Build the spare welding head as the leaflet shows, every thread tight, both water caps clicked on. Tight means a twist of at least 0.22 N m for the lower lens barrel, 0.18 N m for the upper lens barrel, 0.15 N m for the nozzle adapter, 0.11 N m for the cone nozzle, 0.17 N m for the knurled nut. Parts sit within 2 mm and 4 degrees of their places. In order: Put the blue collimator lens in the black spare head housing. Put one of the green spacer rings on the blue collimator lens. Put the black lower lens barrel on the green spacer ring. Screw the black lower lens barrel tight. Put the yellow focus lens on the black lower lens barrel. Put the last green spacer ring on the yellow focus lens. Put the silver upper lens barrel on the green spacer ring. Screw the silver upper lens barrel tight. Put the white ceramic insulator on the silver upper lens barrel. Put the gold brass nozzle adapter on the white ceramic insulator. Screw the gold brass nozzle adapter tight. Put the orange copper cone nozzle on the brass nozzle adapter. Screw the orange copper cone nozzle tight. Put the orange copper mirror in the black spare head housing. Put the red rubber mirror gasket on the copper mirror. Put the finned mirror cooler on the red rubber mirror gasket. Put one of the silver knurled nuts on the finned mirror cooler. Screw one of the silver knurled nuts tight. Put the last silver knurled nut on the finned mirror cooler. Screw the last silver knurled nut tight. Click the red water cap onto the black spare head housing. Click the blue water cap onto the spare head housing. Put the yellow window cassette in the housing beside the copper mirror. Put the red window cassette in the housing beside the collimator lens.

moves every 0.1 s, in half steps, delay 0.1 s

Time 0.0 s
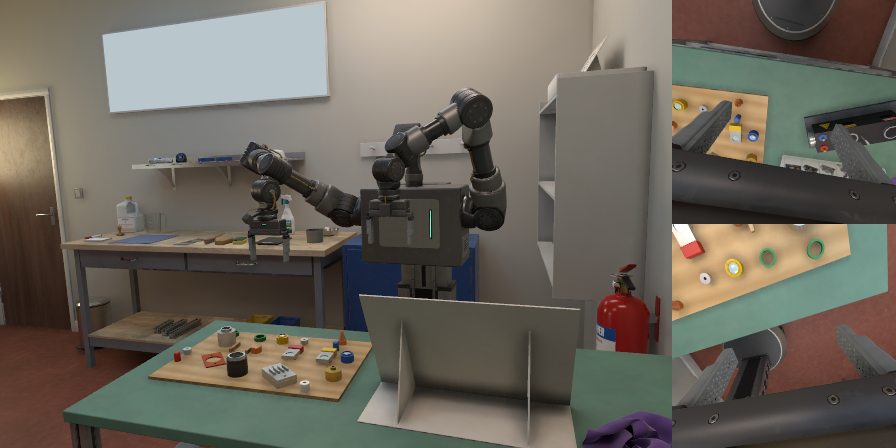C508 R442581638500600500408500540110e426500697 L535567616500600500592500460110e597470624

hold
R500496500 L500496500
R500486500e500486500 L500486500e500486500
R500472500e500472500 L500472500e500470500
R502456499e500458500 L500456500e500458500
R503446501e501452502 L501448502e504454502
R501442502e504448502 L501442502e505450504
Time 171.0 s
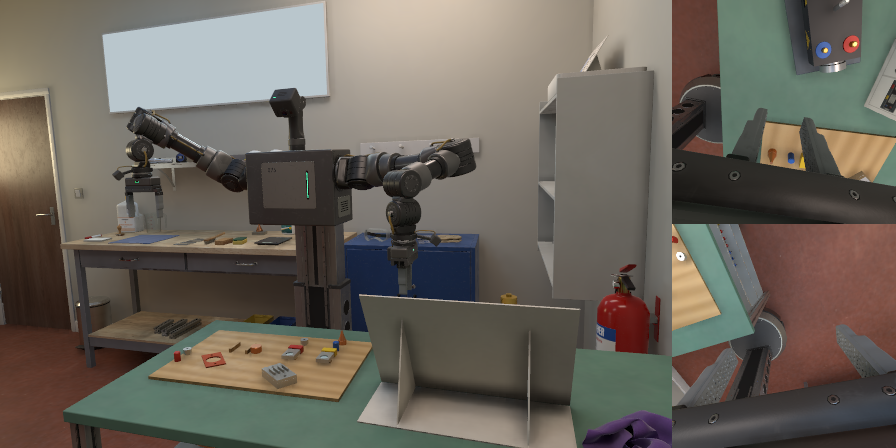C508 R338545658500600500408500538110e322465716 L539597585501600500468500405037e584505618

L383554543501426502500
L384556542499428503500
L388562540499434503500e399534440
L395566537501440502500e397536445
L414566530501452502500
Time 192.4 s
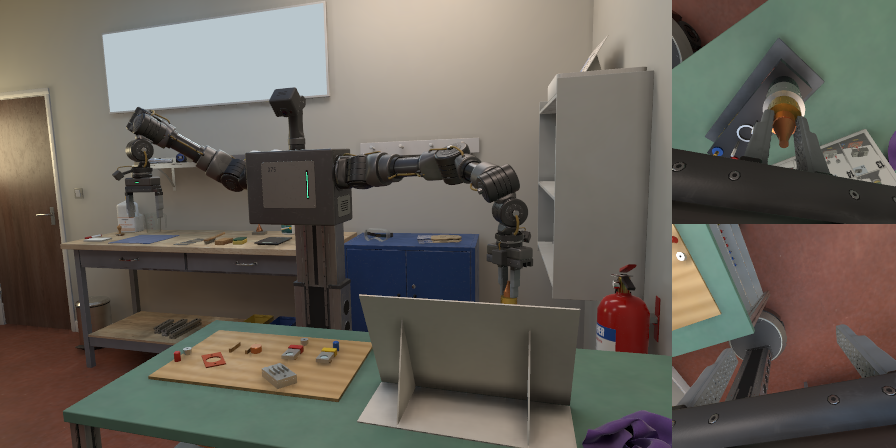C508 R338545658500600500408500538110e322465716 L606595563500600500539500408023e585510619

L500500500500628500500
L500500500500628500500
L500500500500630500500e500504500
L500500500500630500500
L500500500500630500500
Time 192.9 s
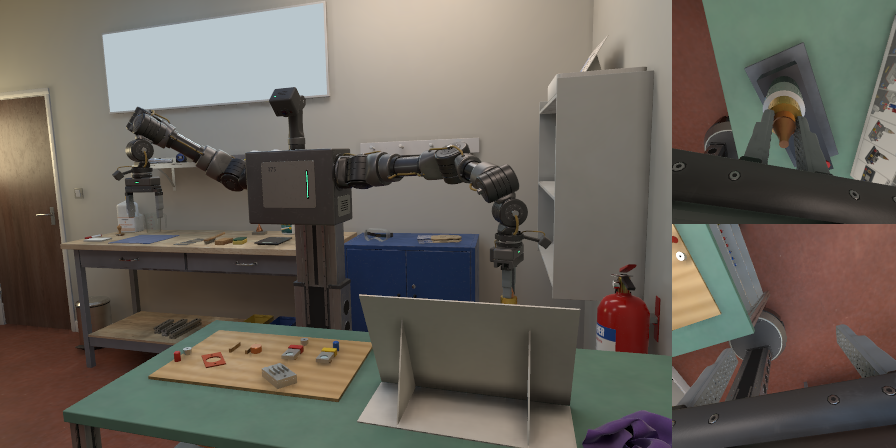C508 R338545658500600500408500538110e321465716 L606595563500600500437500423023e585509619

L500500500500630500500
L500500500500630500500e500500500
L500500500500630500500
L500500500500628500500e500504500
L500500500500630500500
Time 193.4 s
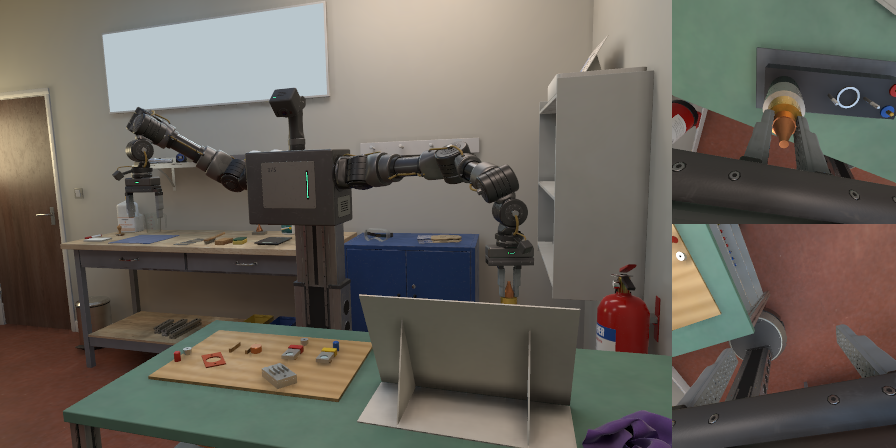C508 R338545658500600500408500538110e322465716 L606595563500600500402500521023e585509619

L500500500500628500500e500500500
L500500500500624500500
L500500500500588500500
L500500500500546500511
L500500500500516500500
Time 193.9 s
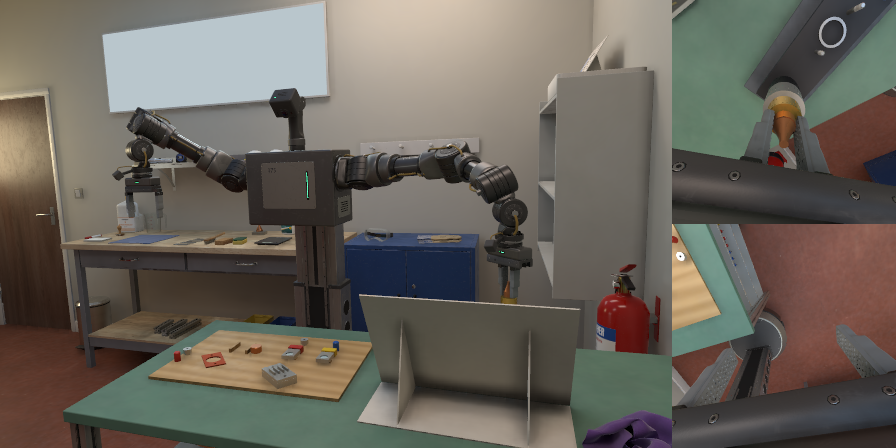C508 R338545658500600500408500538110e322465716 L606595563500600500457500590023e585509619

hold
hold
L500500500500492500500
L500500500500456500500
L500498500500414500500
